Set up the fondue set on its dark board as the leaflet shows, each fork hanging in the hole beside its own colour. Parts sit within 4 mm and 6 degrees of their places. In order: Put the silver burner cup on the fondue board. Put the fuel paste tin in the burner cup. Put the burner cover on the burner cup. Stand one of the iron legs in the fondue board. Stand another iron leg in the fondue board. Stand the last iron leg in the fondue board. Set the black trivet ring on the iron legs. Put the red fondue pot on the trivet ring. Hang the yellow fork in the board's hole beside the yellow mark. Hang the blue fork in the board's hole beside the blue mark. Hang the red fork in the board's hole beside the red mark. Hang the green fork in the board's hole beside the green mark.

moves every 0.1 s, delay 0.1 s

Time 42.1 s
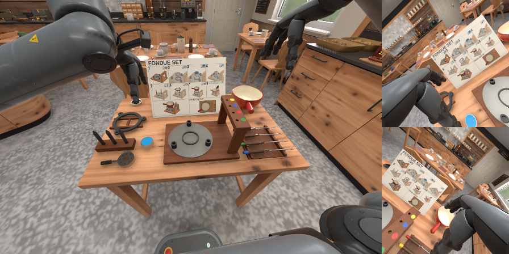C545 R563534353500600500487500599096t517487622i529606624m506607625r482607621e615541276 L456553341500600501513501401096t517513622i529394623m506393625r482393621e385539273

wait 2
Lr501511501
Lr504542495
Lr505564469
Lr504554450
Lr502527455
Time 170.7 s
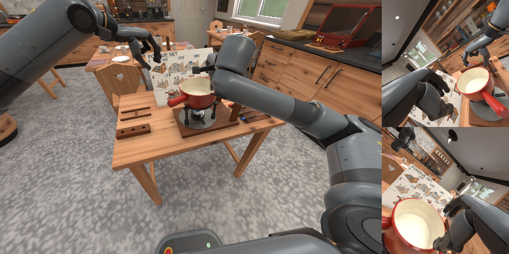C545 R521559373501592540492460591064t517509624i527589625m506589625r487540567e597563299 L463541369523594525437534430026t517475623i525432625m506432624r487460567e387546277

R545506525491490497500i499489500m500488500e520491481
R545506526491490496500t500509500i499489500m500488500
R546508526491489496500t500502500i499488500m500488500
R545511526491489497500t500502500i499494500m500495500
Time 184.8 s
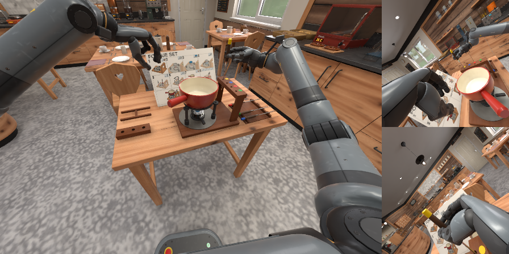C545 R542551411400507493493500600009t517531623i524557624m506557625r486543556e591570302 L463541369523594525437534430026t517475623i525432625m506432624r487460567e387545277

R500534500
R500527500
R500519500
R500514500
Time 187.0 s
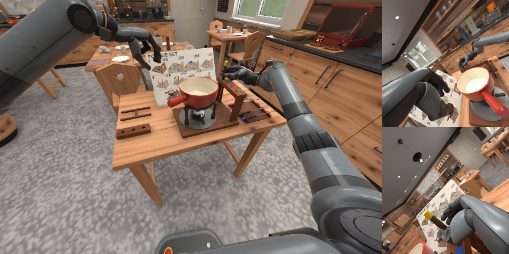C545 R542571411400507493493500600021t517528624i525565624m506565625r487540563e588579301 L463541369523594525437534430026t517475623i525432625m506432624r487460567e388545277

hold
hold
R508491500
R518483500
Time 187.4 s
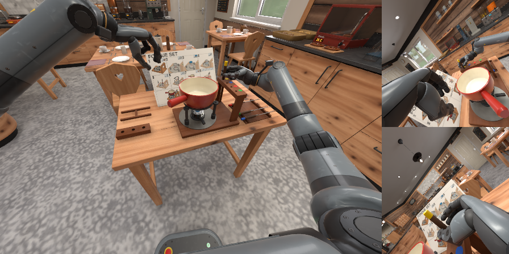C545 R542570411401507493493500600020t517528624i525565624m506565625r487540566e588579301 L463541369523594525437534430026t517475623i525432625m506432624r487460567e388545277

R528478498501499496500
R535478496502499491500t500499500i500501500m500501500
R533486493503499487500
R526497490503498484500
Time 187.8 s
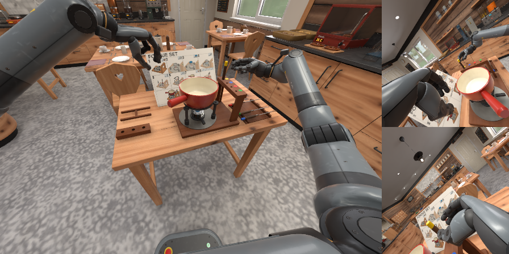C545 R555562410402516492492498600021t517528624i525565624m506566625r487540566e591571302 L463541369523594525437534430026t517475623i525432625m506432624r487460567e388545277

R520505489503497482500e511486494
R515509489503497482500e511490493
R512512489504498483500e512496492
R511515489504498483500e513497490
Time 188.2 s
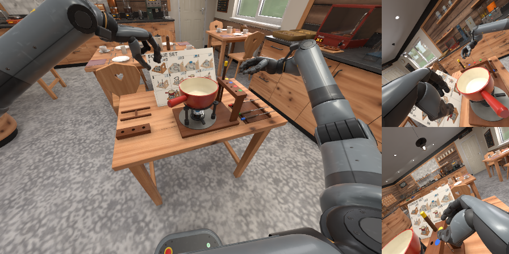C545 R564565405410542490488497599022t517527624i525566625m506566625r487540566e596566300 L463541369523594525437534430026t517475623i525432625m506432624r487460567e388545277

R510516488503498482500e513498489
R508517488503498482500
R507517488504497482500
R506518488504497483500
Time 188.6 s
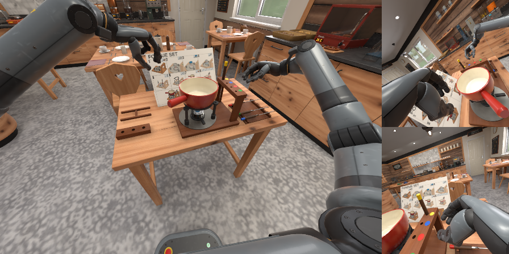C545 R568573400424565491484495599022t517527624i525566625m506566625r487540566e602565295 L463541369523594525437534430026t517475623i525432625m506432624r487460567e387546277

R506518488503498483500
R506519488503498483500
R505519488504498483500
R505519488504498482500
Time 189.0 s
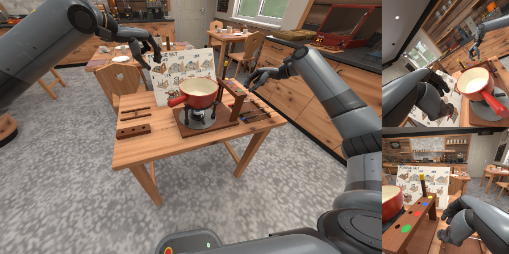C545 R572582395444583492479495598022t517527624i525566625m506566625r487540566e607566289 L463541369523594525437534430026t517475623i525432625m506432624r487460567e388546277

R505520488503498482500
R505520488503498483500
R505520488503498483500
R506521488503498483500
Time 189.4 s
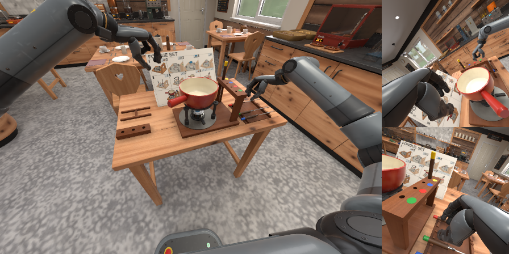C545 R575592390469595496474496597022t517527624i525566625m506566625r487540566e612565282 L463541369523594525437534430026t517475623i525432625m506432624r487460567e388546277

R506522488503498482500e509492486
R505522488504497482500
R504522488503497484500
R504523489503498485500
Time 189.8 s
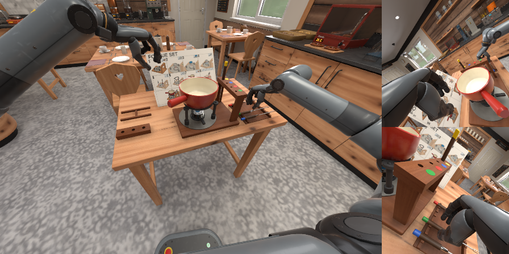C545 R578601384495600501470498595022t517527624i525566625m506566625r487540566e616562277 L463541369523594525437534430026t517475623i525432625m506432624r487460567e388546277

R503520492502499489500
R502516495501499493500
R501509498
hold
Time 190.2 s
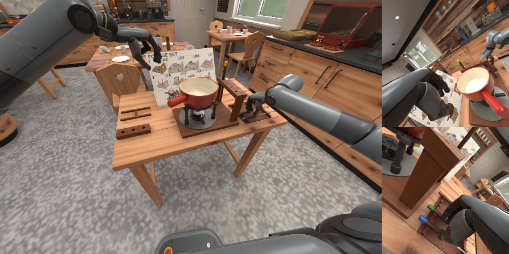C545 R580609381510599503468500595022t517527624i525566625m506566625r487540566e617562274 L463541369523594525437534430026t517475623i525432625m506432624r487460567e388546277

hold
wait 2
R499507498
R499514497
R500516498
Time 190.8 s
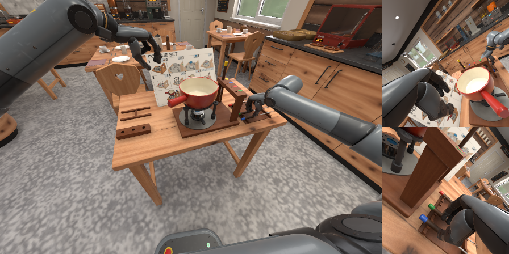C545 R580611381510599503468500595022t517527624i525566625m506566625r487540566e617563273 L463541369523594525437534430026t517475623i525432625m506432624r487460567e388546277

R500514499501500499500
R500509499
R500502500500500500500
hold
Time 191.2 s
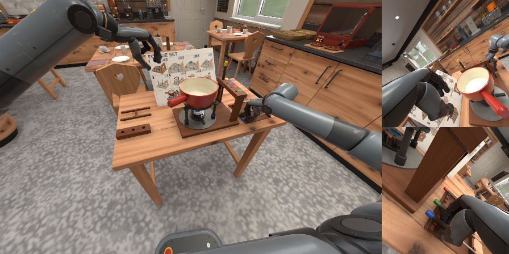C545 R580617380511599504468500595022t517527624i525566625m506566625r487540566e617565273 L463541369523594525437534430026t517475623i525432625m506432624r487460567e387546277

Rt500504500i500498500m500497500
Rt500506500i500496500m500494500
Ri500496500
Rt500505500i500495500m500494500
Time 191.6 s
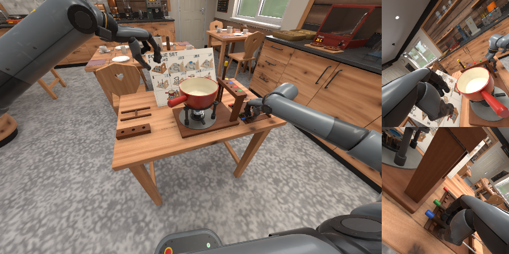C545 R580616381510599503468500595018t517530624i525564625m506564625r487540566e617565273 L463541369523594525437534430026t517475623i525432625m506432624r487460567e387546277

Rt500505500i500495500m500494500
Rt500500499i500495500m500499499
Rt500502499i500499500m500498499
Rt501507498i500499499m500496498r500500499
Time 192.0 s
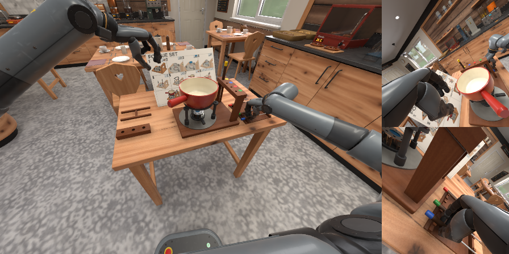C545 R580616381510599504468500595011t516533624i525560625m506560626r487540566e617565273 L463541369523594525437534430026t517475623i525432625m506432624r487460567e388546277

Rt501511497i500498498m500495498r500500497
Ri500497499
Rm500495498r500500497
Rr500500497
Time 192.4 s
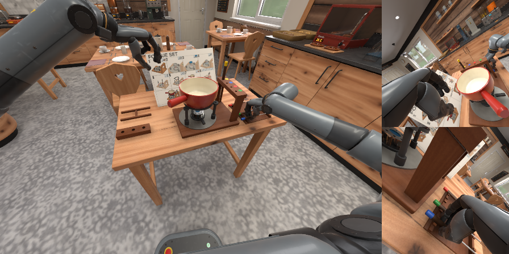C545 R580616381510599504468500595010t517534623i525560624m506560625r487540564e617565273 L463541369523594525437534430026t517475623i525432625m506432624r487460567e388546277

Ri500496499
Rr500500497
hold
R500498500r500500497
